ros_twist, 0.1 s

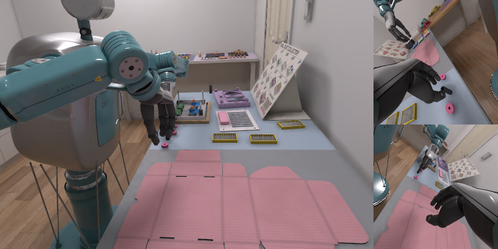R 432 -334 166, 0 0 -100, 34 94 0, 26, tips 15 26 124, 24 67 126, 6 67 125. L 375 -20 74, 0 0 -100, -14 99 0, 29, tips 15 -25 125, 23 -69 126, 6 -69 126. Base. Camera 565 -866 418, -12 91 -39, 99 11 -6

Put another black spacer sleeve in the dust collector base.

right_twist: {linear: {x: 0.000, y: 0.000, z: 0.000}, angular: {x: 0.00, y: 0.00, z: 0.00}}
right_gripper: {position: 0.026}
right_thumb: {thumb_x: 0.000, thumb_y: 0.000, thumb_z: 0.000}
right_index: {index_x: 0.000, index_y: 0.000, index_z: 0.000}
right_middle: {middle_x: 0.000, middle_y: 0.000, middle_z: 0.000}
left_twist: {linear: {x: 0.010, y: -0.005, z: -0.085}, angular: {x: 0.00, y: 0.00, z: 0.00}}
left_gripper: {position: 0.029}
left_thumb: {thumb_x: 0.000, thumb_y: 0.000, thumb_z: 0.000}
left_index: {index_x: 0.000, index_y: 0.000, index_z: 0.000}
left_middle: {middle_x: 0.000, middle_y: 0.000, middle_z: 0.000}
cmd_vel: {linear: {x: 0.000, y: 0.000}, angular: {z: 0.00}}
